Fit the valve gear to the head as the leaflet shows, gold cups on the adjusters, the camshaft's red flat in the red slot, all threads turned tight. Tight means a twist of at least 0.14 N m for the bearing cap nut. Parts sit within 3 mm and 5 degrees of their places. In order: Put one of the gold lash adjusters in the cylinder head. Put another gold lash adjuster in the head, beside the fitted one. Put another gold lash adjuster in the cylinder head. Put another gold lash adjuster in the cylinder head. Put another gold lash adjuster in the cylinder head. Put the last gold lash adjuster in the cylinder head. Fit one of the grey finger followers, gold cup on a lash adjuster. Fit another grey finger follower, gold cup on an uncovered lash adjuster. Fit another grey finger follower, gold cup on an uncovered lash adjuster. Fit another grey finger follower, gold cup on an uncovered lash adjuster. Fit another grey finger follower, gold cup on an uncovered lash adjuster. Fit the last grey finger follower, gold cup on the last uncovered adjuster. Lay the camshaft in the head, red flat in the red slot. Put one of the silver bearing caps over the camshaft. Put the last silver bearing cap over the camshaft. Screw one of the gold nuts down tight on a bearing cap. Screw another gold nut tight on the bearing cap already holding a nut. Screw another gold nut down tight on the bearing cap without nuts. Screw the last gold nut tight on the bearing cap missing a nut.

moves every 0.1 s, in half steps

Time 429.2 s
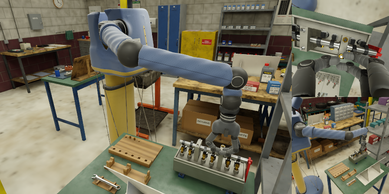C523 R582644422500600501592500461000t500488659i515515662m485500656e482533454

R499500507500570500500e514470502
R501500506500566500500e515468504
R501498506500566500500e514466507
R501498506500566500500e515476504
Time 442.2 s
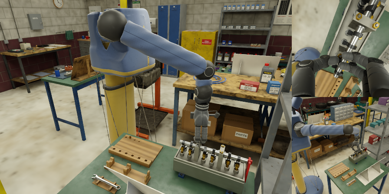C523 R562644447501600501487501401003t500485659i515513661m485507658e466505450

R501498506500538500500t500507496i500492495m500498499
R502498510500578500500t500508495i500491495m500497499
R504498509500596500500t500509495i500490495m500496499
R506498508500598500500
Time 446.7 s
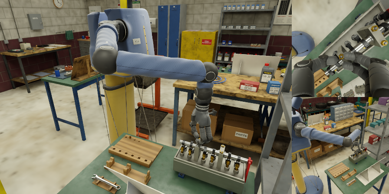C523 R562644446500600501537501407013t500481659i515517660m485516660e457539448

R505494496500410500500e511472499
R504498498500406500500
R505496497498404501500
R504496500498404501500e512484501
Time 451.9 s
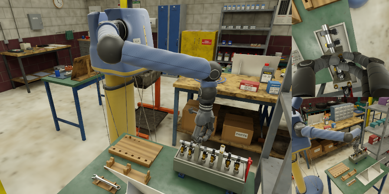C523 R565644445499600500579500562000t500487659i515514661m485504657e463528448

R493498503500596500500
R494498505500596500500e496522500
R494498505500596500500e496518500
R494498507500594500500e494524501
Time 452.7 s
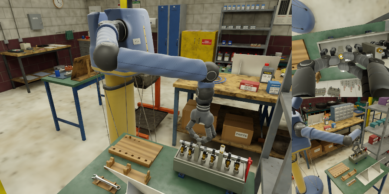C523 R563644446500600501571501429000t500487659i515515661m485504657e458535448

R498500510500596500500t500502499i500497499e496522502
R498500510500592500500t500499500i500501500m500501500e496522502
R499500507500562500500t500497500i500502500m500503500
R500498504500524500500t500496500i500504500m500504500
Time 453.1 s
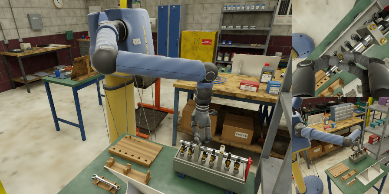C523 R562644447500600501523501403003t500485659i515516661m485505657e457539448

R500496504t500495500i500505500m500506500
R500496504498500501500i500502500m500509502
Ri500499500m500508503
R500496504500500500500i500498499m500506502
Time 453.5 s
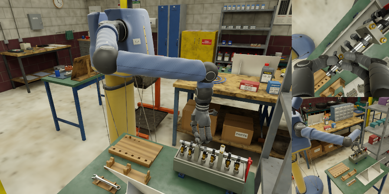C523 R562644447500600501523500403012t500481659i515518661m485514659e457539448

R499498503500498500500m500504502
R501498502500468500500
R502496499500432500500
R504496498500412500500e509486500
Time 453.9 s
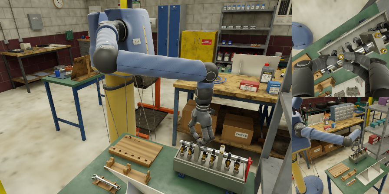C523 R563644446500600501553501415013t500481659i515517660m485516660e457538448

R504496498500406500500t500501500
R504494498500404500500
R504496500500402500500e513484500
R504496500500402500500
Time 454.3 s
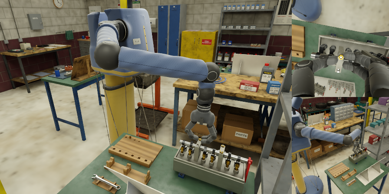C523 R564644445499600501596501473013t500482659i515517660m485517660e459534448

R507496501498404501500
R506496504498404501500e514484502
R506496504500404500500
R507494506500404500500
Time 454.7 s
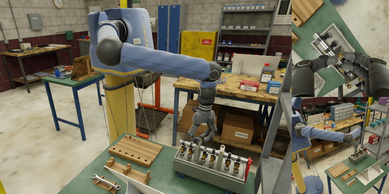C523 R565644445499600500590501543013t500482659i515517660m485517660e462530448

R503498507500404500500e512484501
R506496508500404500500e514476502
R503496507500404500500
R502496510500402500500
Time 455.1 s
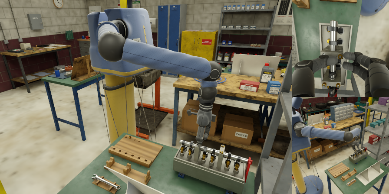C523 R566644446499600500538500593013t500482659i515517660m485517660e464525448

R502496508500400500500
R500496509500400500500e509482500
R498498510500398500500e506478499
R498496510500398500500e507476501
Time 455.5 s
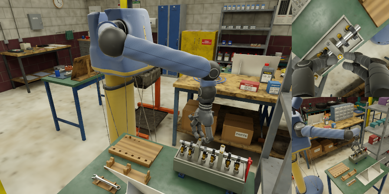C523 R566644448499600500463500593013t500482659i515517660m485517660e465521449

R498496510500400500500
R497494508500400500500
R494498507500400500500
R494496505499400498500e501474502
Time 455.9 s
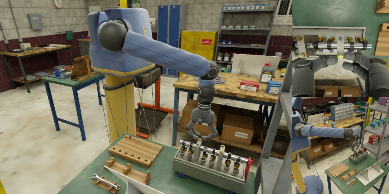C523 R565644449500600500409500542013t500482659i515517660m485517660e466516449

R494496505500400500500
R494494505500402500500
R495496503500404500500
R491498500500404500500
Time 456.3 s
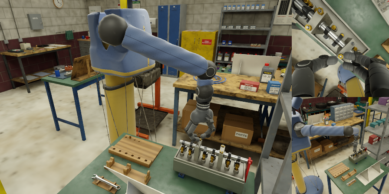C523 R564644449500600500405500470013t500482659i515517660m485517660e466510449

R494498501500404500500t500505500i500495500m500495500e506476504
R495496498500404500500
R497494499500416500500t500505500i500495500m500495500
R496496502500452500500t500500499i500495500m500495500
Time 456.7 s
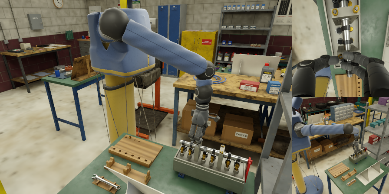C523 R563644448500600501442501419005t500486660i515514661m485512660e468504450

Rt500499499i500499499m500495500
Rt500500499i500498499m500500499
R500498504500500500500t500504498i500497498m500499499
Rt500507497i500494497m500498498
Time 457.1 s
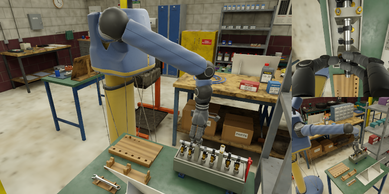C523 R563644448500600501444501417004t500485659i515513661m485509659e467504450

Rt500508496m500496498
R500498504500512500500i500492496m500496498
R503498505500548500500t500508496i500491496
R503498505500582500500t500508495i500490495m500498499e498524496
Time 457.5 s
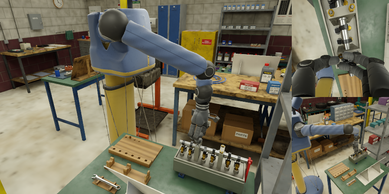C523 R563644449500600501426501433001t500486659i515514661m485506657e467505450

R505498506500596500500m500498499
R505498506500598500500t500509495
R506498504500596500500i500489495
R506498504500596500500
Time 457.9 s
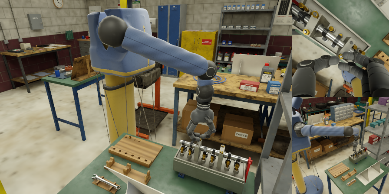C523 R565644449500600500400500499000t500487659i515514661m485504657e466511449

R505498502500598500500e499528498
R505498502500600500500
R504498500500600500500
R503498501500600500500
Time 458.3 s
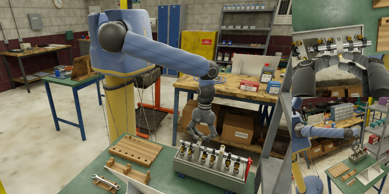C523 R566644448500600500427500568000t500487659i515514661m485504657e465517449

R502498499500602500500e502526499
R502498499500602500500
R502498499500600500500
R500498500500600500500
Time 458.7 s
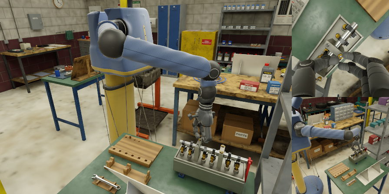C523 R566644447500600500494500600000t500486660i515514662m485504657e464522448

R497498499500602500500e504526498
R497500499500600500500
R496500500500598500500
R494498501500598500500
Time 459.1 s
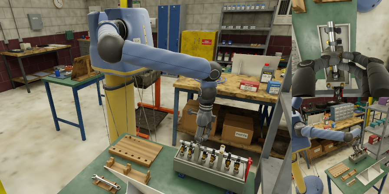C523 R566644445499600500564500577000t500486660i515514662m485504657e463527448

R495500503500596500500e496522500
R495500503500596500500
R494498505500596500500
R494500505500596500500e496520500
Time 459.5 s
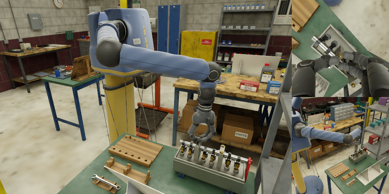C523 R564644445499600501599500515000t500487659i515514662m485504657e461531448

R494500505500596500500
R494500507500596500500
R494500507500598500500
R495500509500598500500e492520502
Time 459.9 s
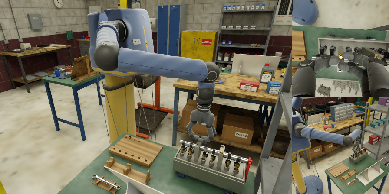C523 R563644445500600501583501445000t500487659i515514661m485504657e459535448

R495500509500596500500t500507496i500492496e498516501
R498500510500596500500t500502499i500497499
R498500510500596500500t500499500i500501500m500501500
R499500507500568500500t500497500i500502500m500502500
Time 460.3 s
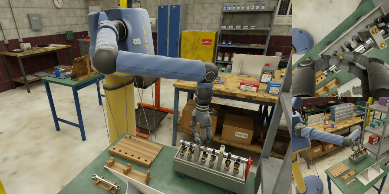C523 R562644447500600501528501404000t500487659i515515661m485504657e457539448

Rt500496500i500504500m500504500
Rt500495500i500505500m500505500
R500494504500500500500m500509502
Ri500502499m500508502
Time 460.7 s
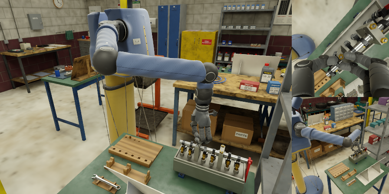C523 R562645447500600501523501403011t500482659i515519661m485511657e457540448

Ri500498499m500507503
R500496500498470501500
R504496498498432501500e509486500
R504496498500410500500
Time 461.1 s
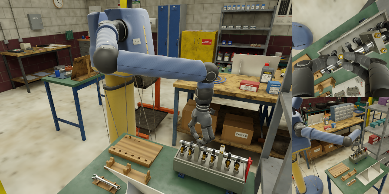C523 R563644446500600501553501415013t500481659i515517660m485516660e458538448

R504496498500404500500
R504496498500402500500t500501499m500501500e509482500
R504496500500402500500
R504496500500404500500
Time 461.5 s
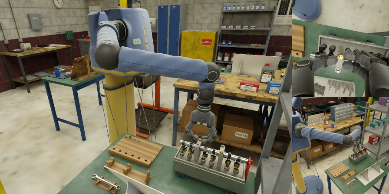C523 R564644445499600501596501473013t500482658i515517660m485517660e459534448

R505496502500404500500
R506496504498404501500e514486502
R506496504498404501500
R507496506500404500500e516478501
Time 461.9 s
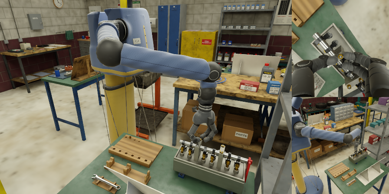C523 R565644445499600500590501544013t500482658i515517660m485517660e462531448

R505498506500404500500
R506496508500404500500
R503494507500404500500
R500496509500402500500e509484500
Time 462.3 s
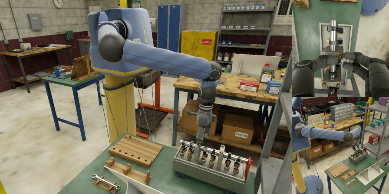C523 R566644446499600500538500592013t500482658i515517660m485517660e464526448

R502496510500400500500e511478504
R501496511500398500500e511478499
R500496509500398500500e506482499
R497498508500400500500e504482500
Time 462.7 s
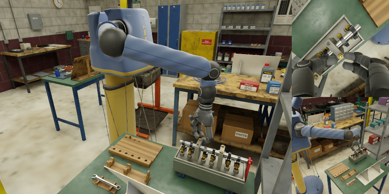C523 R566644448499600500463500593013t500482658i515517660m485517660e465521449

R497496508500400500500
R497496508499398498500
R495498509500398500500
R494496507500400500500e508476503
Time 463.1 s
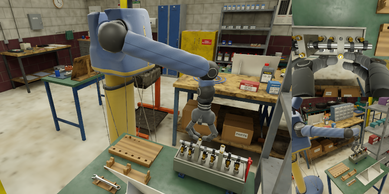C523 R565645449500600500409500542013t500482658i515517660m485517660e465516449

R494496505500402500500e508472503
R493496503500404500500
R492496502499404498500
R492498502500404500500
